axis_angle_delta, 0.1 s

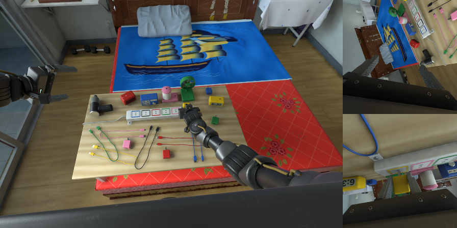R 669 -144 816, 76 0 -65, 0 100 0, 37. L 572 328 1172, 66 -43 -62, -35 55 -76, 110. Base. Head -5 57. Camera 119 -6 1613, 55 -5 -84, -9 -100 0

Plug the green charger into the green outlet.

right position: -0.2 -0.1 -0.2; rotation: -0.07 0.98 0.16 0.6; gripper: 2.6
left position: 0.0 0.0 0.0
base: 0.0 0.0 0.0
